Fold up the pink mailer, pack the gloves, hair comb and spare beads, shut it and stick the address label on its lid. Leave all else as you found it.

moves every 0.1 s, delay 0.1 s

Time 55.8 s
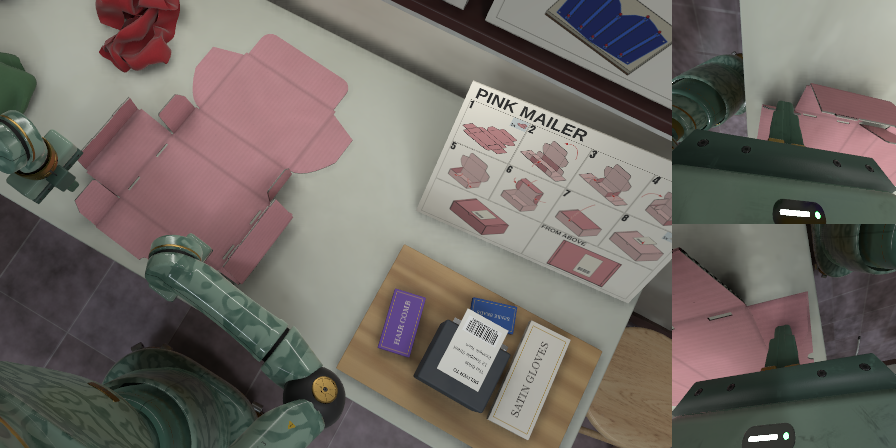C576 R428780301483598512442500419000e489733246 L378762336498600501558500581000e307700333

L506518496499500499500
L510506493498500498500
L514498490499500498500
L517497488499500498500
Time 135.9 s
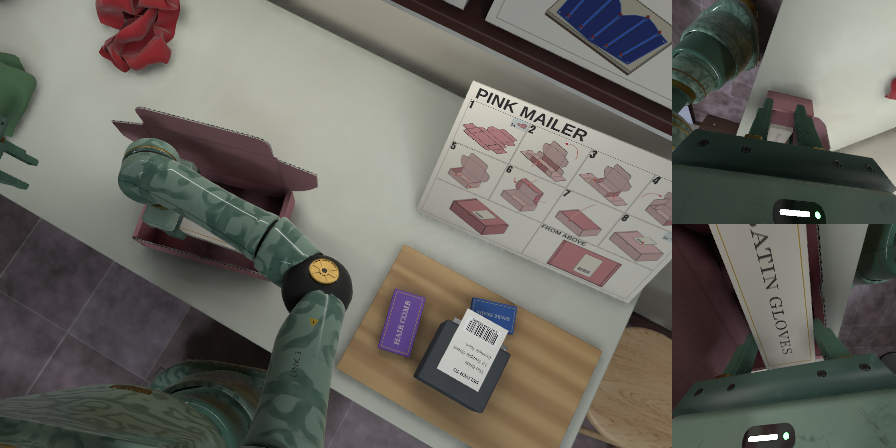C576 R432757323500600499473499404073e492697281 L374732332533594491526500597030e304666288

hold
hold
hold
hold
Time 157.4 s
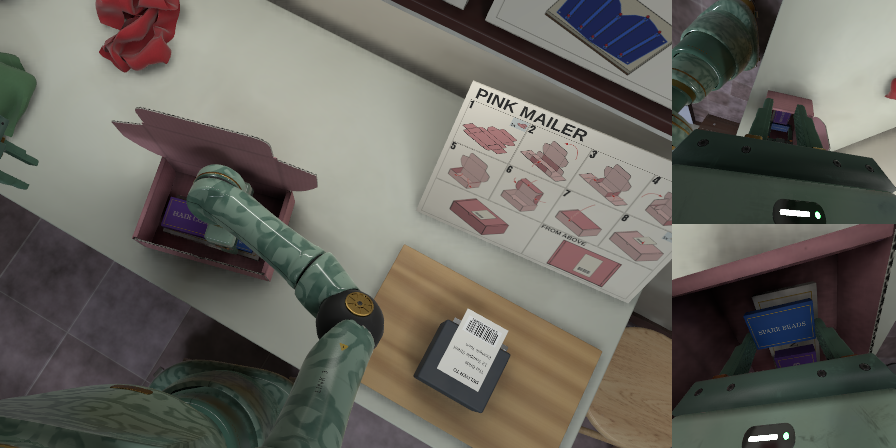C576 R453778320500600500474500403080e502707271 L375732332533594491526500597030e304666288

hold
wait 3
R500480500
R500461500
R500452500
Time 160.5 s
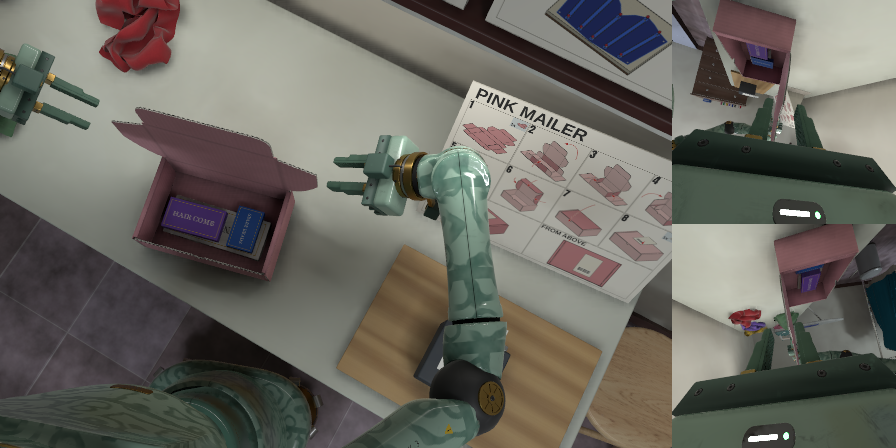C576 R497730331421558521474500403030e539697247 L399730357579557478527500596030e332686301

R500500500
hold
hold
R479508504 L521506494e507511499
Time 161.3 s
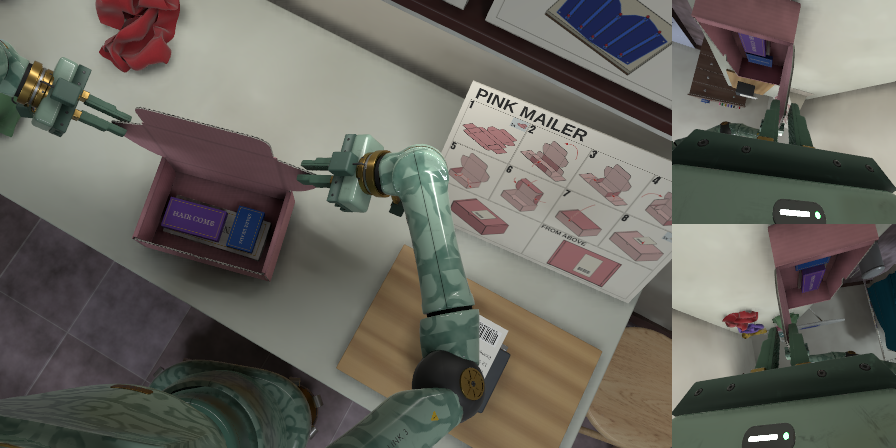C576 R483737334421558521474500403009e534701251 L414735353579557478527501596009e337692301

R491503499500515500500 L508503494501485500500
R499500496500520500500 L499500496500480500500
R499500496500520500500 L498499496500479500500
R499499497500520500497 L499500497500480500500
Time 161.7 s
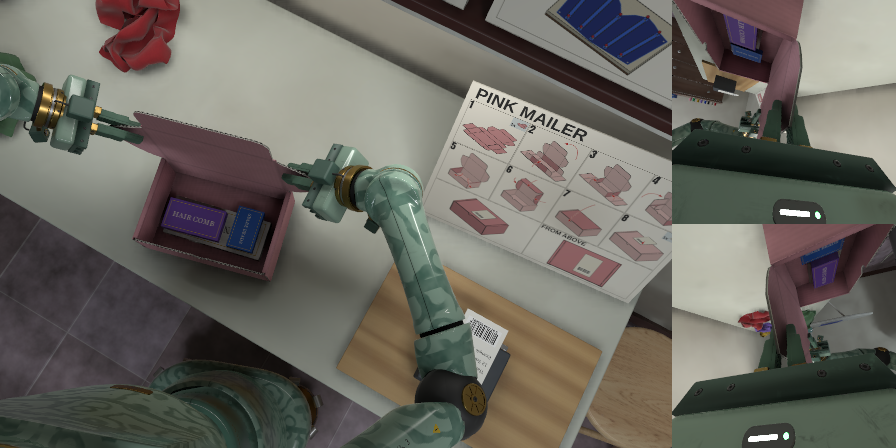C576 R478739334428558538454500411009e535704245 L417737351582557496505500600009e331695297

R499500498500520500500 L500500498500480500497
R499500497500520500506 L500500498500480500500
R499500497500520500500 L500501498501480501500
R497500498500520501500 L500501498501480501505
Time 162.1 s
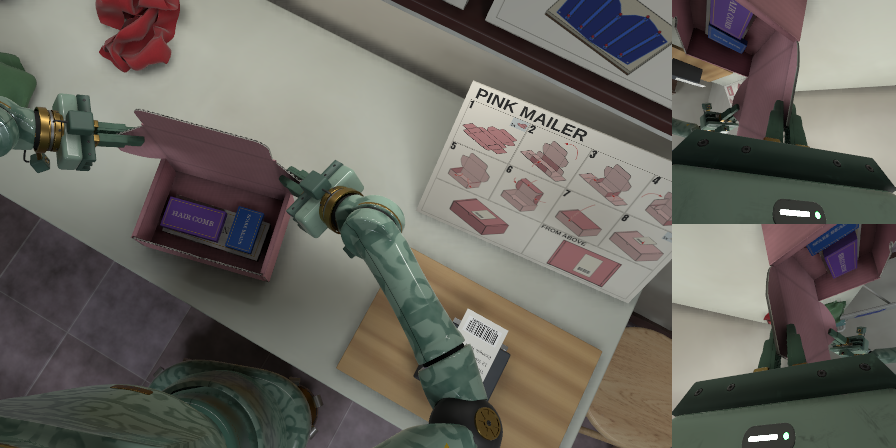C576 R478739333441558556431500428010e539704237 L418737350580557519477500597004e321695292

R497500499500520501497 L500501498500480500500
R497500499500520500500 L501500497500480499500
R497500499500520500500e481526490 L502500498501480500497
R498500499500520500504 L502500498501479500500
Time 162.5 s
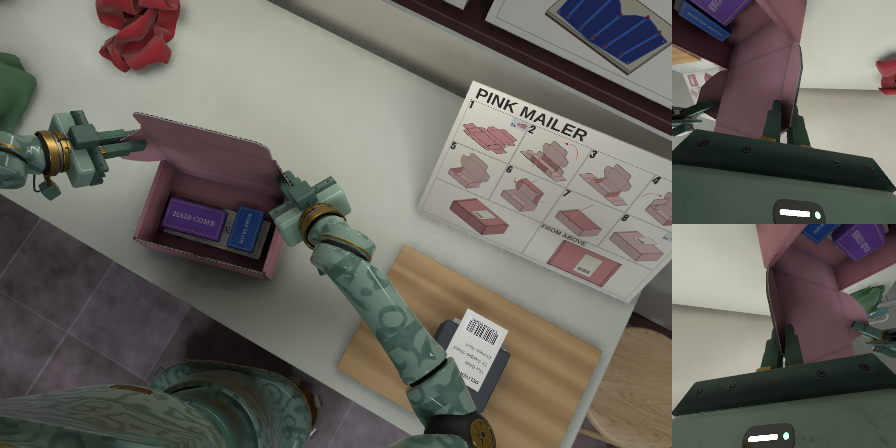C576 R477739332459558570413500450005e538708233 L418737348572557540451501587009e317693290

R498500500500520500500 L501499499501479500500
R498500500500521499500 L501499500501479500505
R498500500500521499500 L501500500501479500500
R498500500500521500500 L502500499500479500500
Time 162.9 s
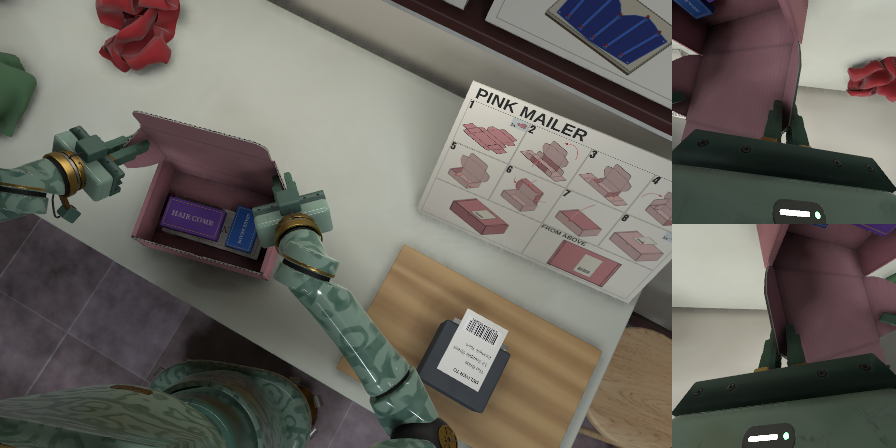C576 R476739332481558579403500477009e527719230 L419737348557557559428500570007e320704285

R497500500500520500500 L502500498500479500500
R497500500500520500500 L503500498501480501500
R498500499499518499522 L501500498501482501523
R500499495499505499500 L497498496500495501500
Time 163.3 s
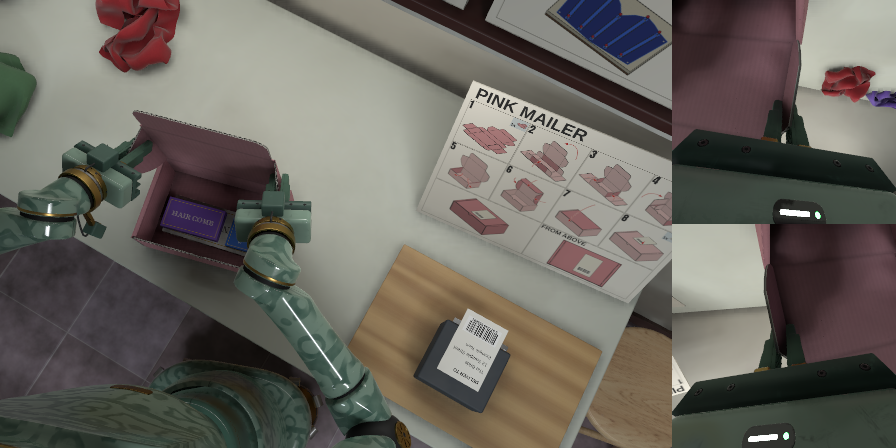C576 R475738332503557582400499504009e512729230 L420737347539557572412500547022e329714282

R504498491499490499500 L492496495499510501500
R506496489500482499500 L490495494500518500500
R507496489500480500500 L490495494500520500500
R507495489500479500500 L489496494499521500500
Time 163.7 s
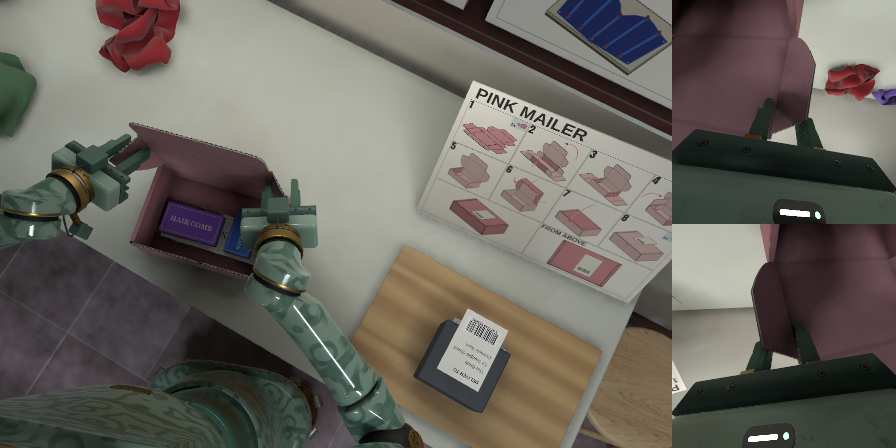C576 R476737329493557582400500491030e517728228 L417735345548557567419500558030e324711281

R507496489500480500515 L488496495499521501514
R510497489500481500500 L486497496499519500500
R513498490500483500500 L484497498500517500500
R514498491500484500500 L483497499500516500500
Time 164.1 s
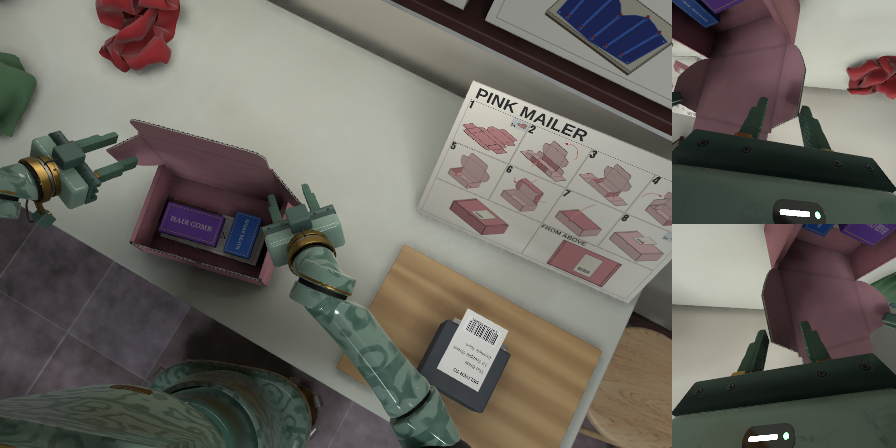C576 R480736324471557577407500464045e534715223 L411734343564557551438500578044e312700282

R514498491499484500500 L483498499499516500500
R515497491500484500500 L483498499499516500500e487470504
R515498492500486500500 L484497499499514500500e490475503
R510498495500491500500 L489497500500509500500e495485502
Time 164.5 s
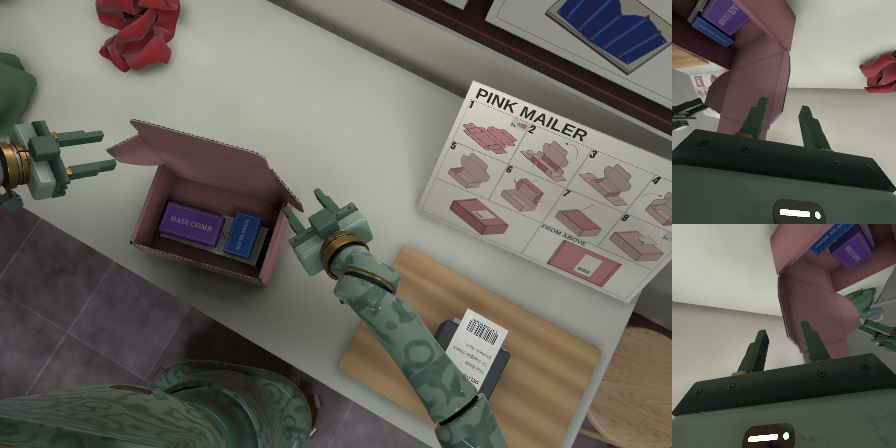C576 R485735320454557568417500444045e546700221 L404733343574557536457500590044e305688283

hold
hold
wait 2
R500500499
hold
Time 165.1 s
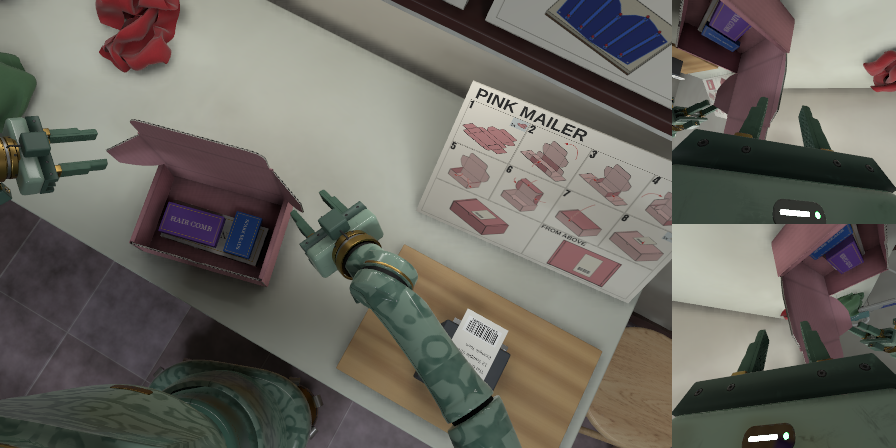C576 R487734319451558565420500440045e548695221 L402733343575557532461500592044e304684283

R500499499
hold
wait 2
R505503505500494500500 L497503508500507500500
R511506511500487499500 L495506516499513500500
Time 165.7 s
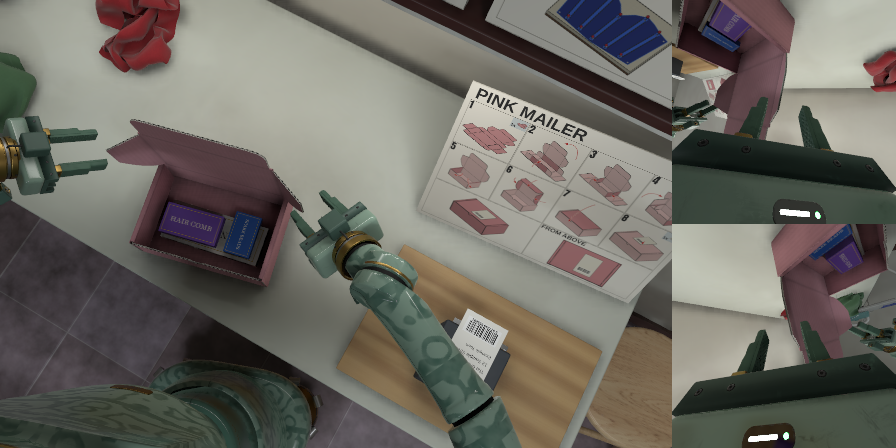C576 R487734319451558565420500440045e548695221 L402733343575557532461500592044e304684283

R515506516500484500500 L495506520499517499500
R515505516500484500500 L495505520500517499500
R513504514501484500500 L495504519500517499500
R510504513501484500500 L497504517500516499500
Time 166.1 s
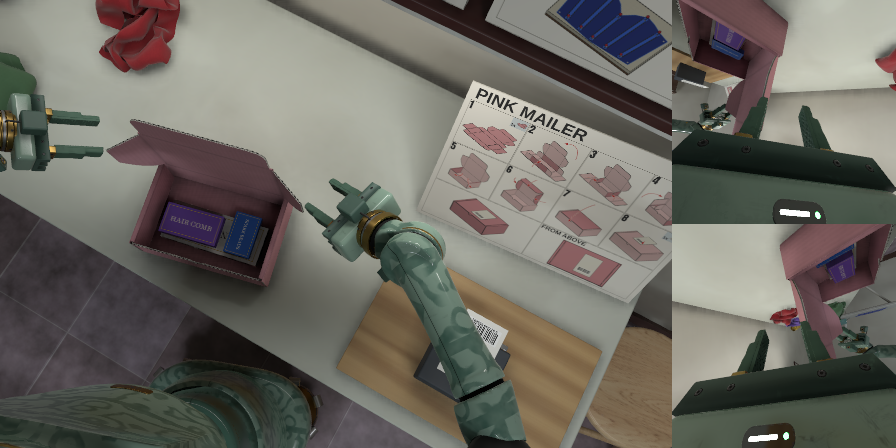C576 R493737325439558554434500425045e547696227 L400735351580558515482500598044e310688287

R498503513500483500500 L507504511500517500500
R486503513500483500500 L519504504500517500500
R479503512500483500500 L525503500501517500500
R477502510500483500500 L524502498501517500500
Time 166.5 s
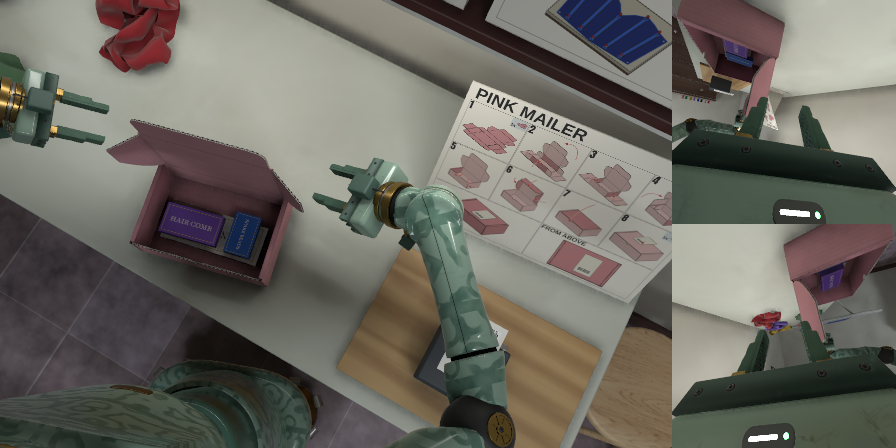C576 R493739330427557538454500411045e541700239 L403737356582557495506501600044e324692295

R479500504500486499500 L520501493500514501500e533506510
R481500498500491499500 L515500489500509501500e518509502
R484499493 L511501485500504501500
R485499492500499500500 L509499485
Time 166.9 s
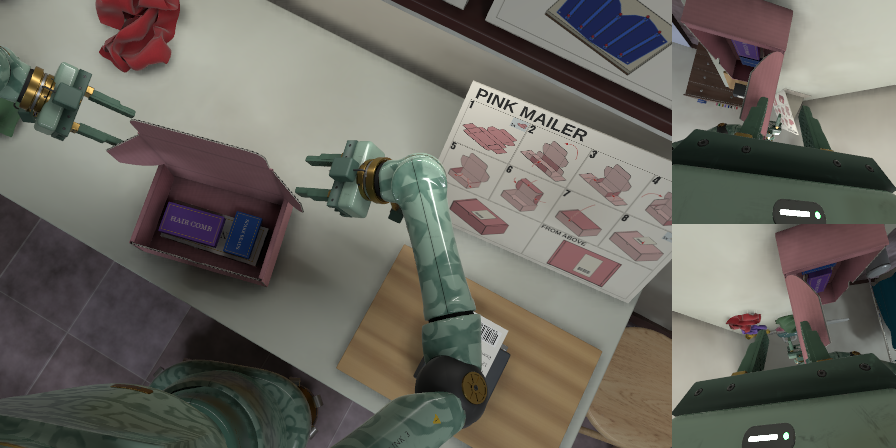C576 R484740333421557523472500404045e534702249 L412738353579557479526500597044e337694300

R486500493 L509499487
R485499496 L511499490
R484499499 L513500491
R483500500 L514500492
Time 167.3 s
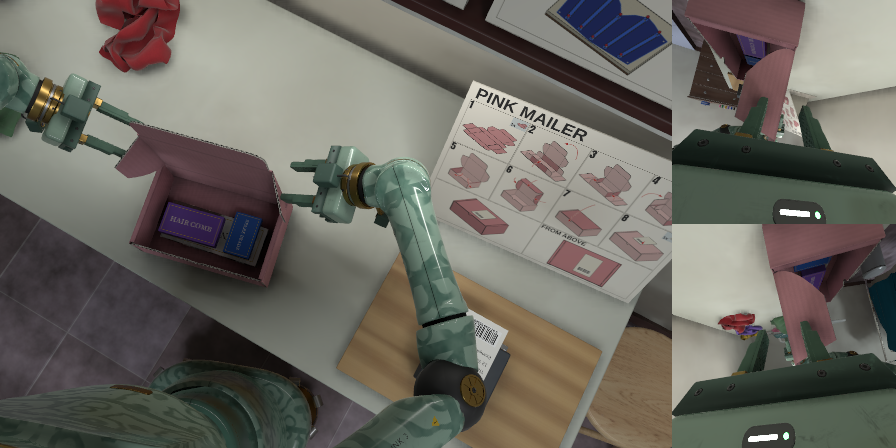C576 R478739330421558522473500404045e534702248 L415738348579558478527500596045e335695298

R482499502 L516500493
R481499503500500500495 L518499494500500499496
R482499505 L518499495
R485500506500500500476 L517500497500500500481
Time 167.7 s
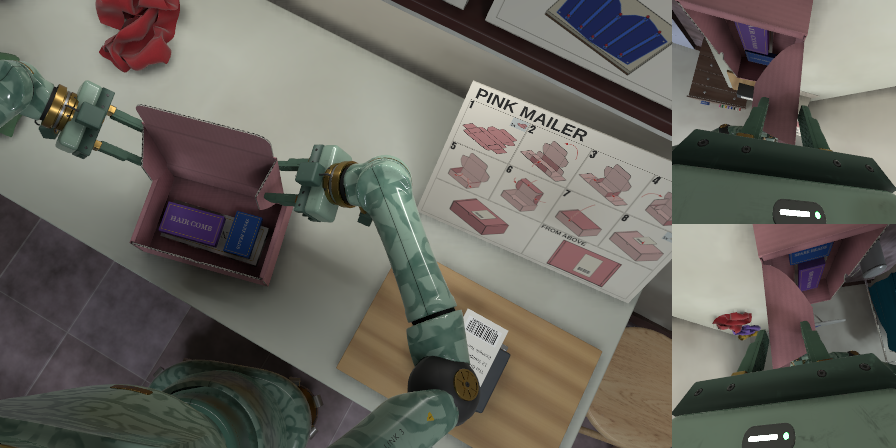C576 R471739331421558521474500404046e532704250 L421738345579557478527500596041e337697298

R490500505 L512500499
R494499504501500500460 L507500500500500500490
R498500503501501500460 L504500501500500500490
R500500502 L502500502500500500486
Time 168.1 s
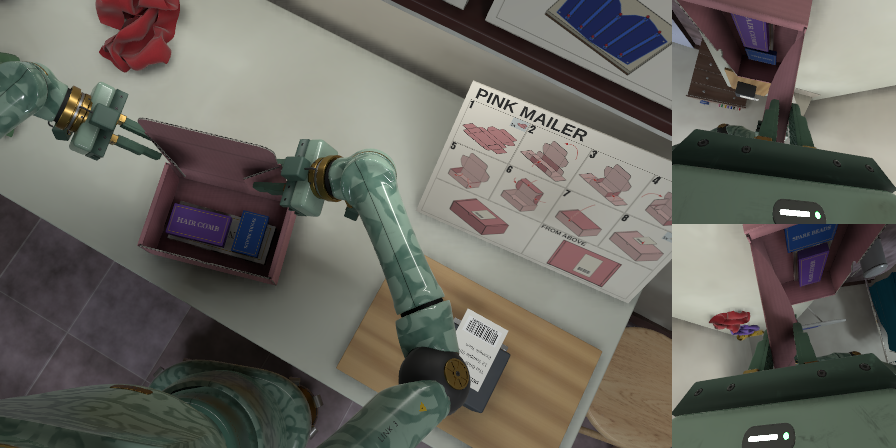C576 R467739333421558521474500403011e530704253 L426738345579557478527500596014e340697299

R500500502
hold
L501500500
L501500500500499500500
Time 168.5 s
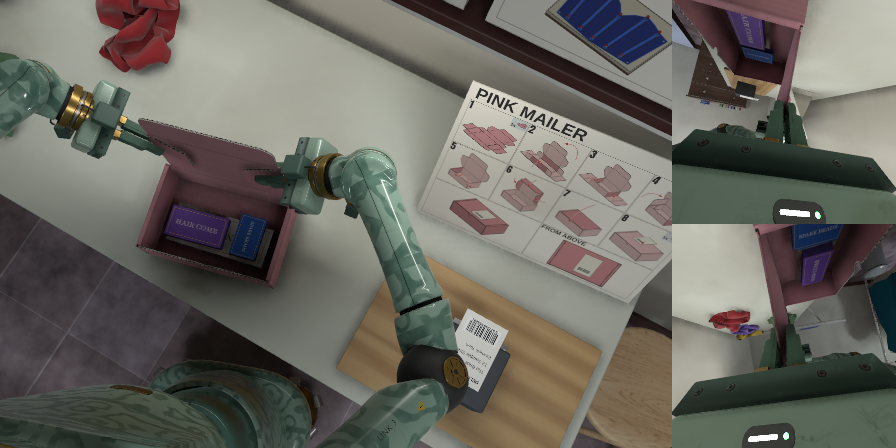C576 R467739334421558521474500403008e529704253 L427738345579557477528500596005e341697299

hold
R499500501500501500500
hold
hold
R499503500 L504500497500499500520
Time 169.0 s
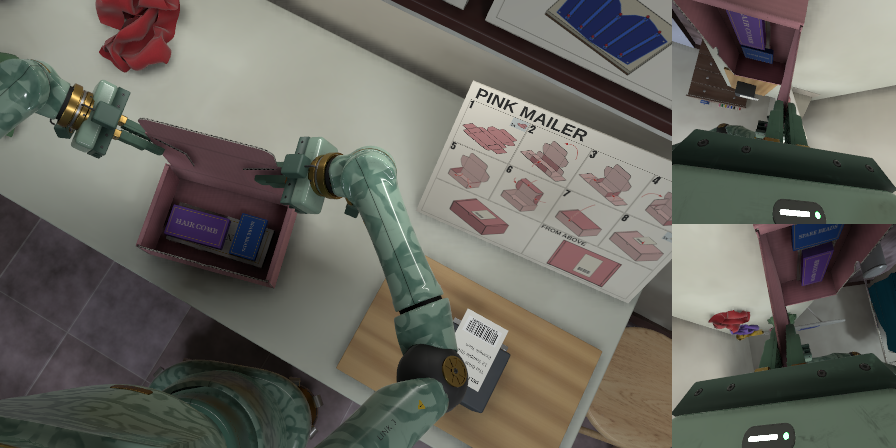C576 R467739334421558521475500403008e529704253 L427738345579557477528500596005e341697299

R499506500e501500499 L505498495500499500540
R500507500 L497493498
L486485505501500501505
L477476518502500504500
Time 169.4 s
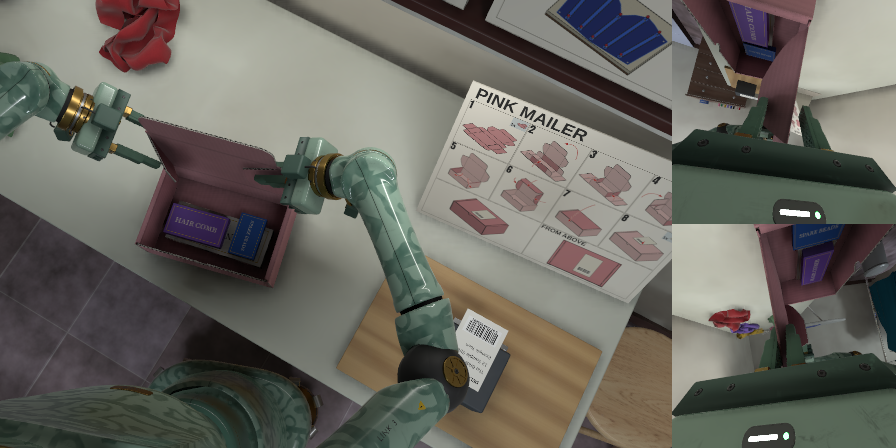C576 R467739334420557522474501403008e529704253 L426736344579558478527500596050e340697299

L476468528502500508500
L481462530502499511500e506462516
L490458525503499512500e510460516
L504457516503500511500e515463514
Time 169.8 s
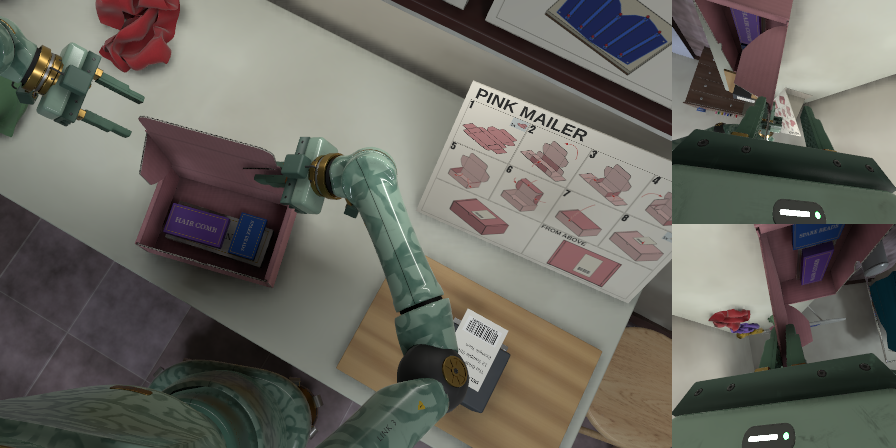C576 R467739334420557522474501403008e529704253 L418722355572567480526500597050e339686303

R500507499 L520460506502500510500
L537468498502500508500
L547477494502500506500
L551485491502500505500
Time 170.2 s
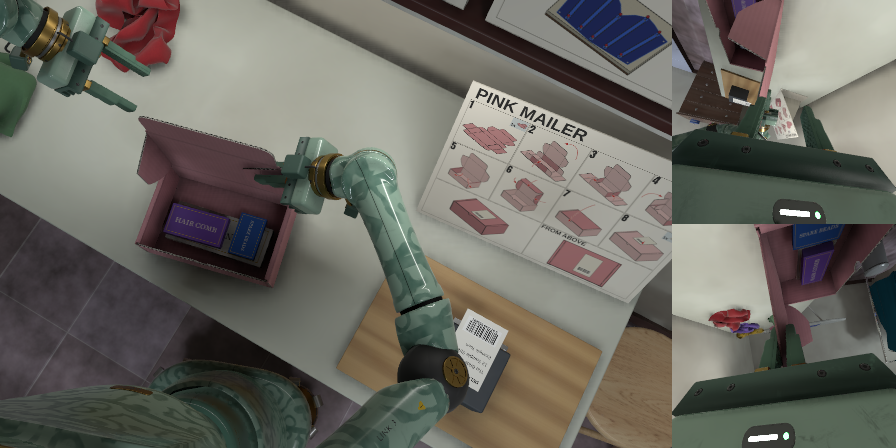C576 R467739334420557522474501403008e529704253 L428707356562576483526500596050e347673308

L552490490502500505500
L552499488501499505500
L553508487501499506500
L552514486502500506500e550494493
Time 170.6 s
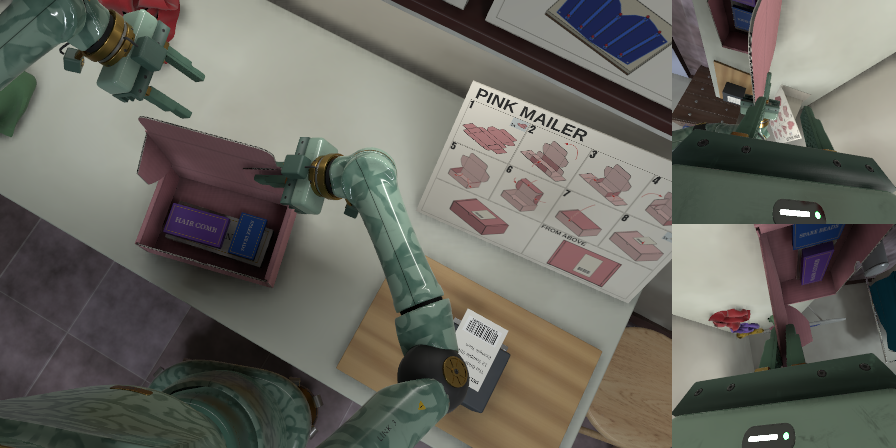C576 R467739334420557522474501403008e529704253 L449705351556581484526501597050e365668310

L550514486502500505500
L535511484
L518509482
L504507485
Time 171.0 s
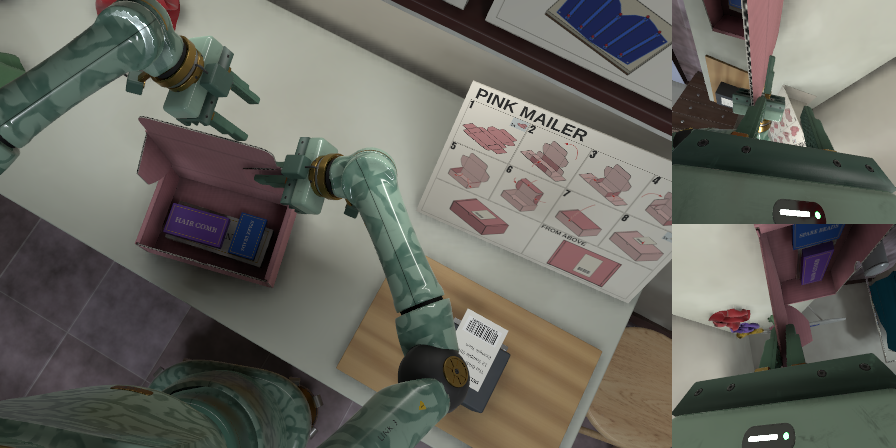C576 R467739334420556522474501403008e529704253 L467710344551585486526500597050e383666306

L498505488
L497506488
L497508487
L497512486
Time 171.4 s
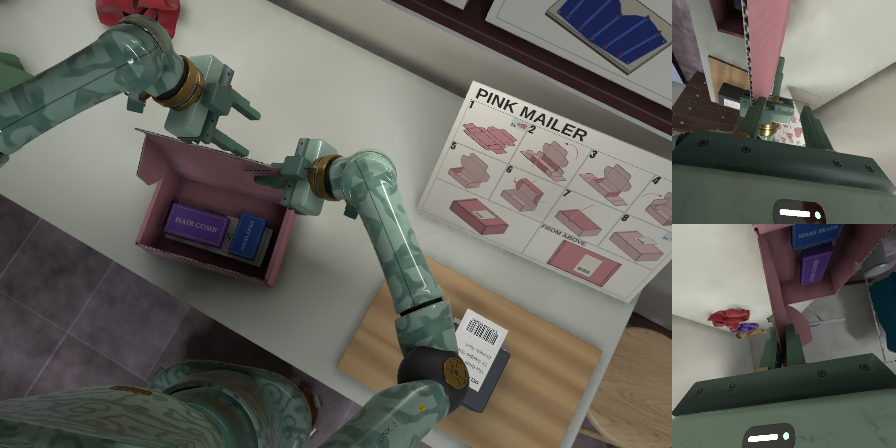C576 R467739333420557522475501403008e529704253 L467711339552585487526500597049e378668307

L497516486
L498518488
L498520491
L499521494
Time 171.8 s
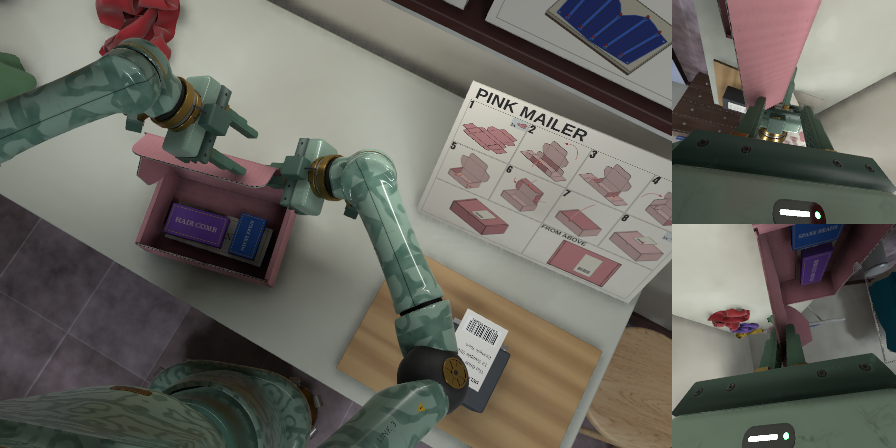C576 R467739334420556522474501403008e529704253 L465716333552584486526500597050e373671308

L499522496e497508500
L499524497
L499525497501500501500
L499518498
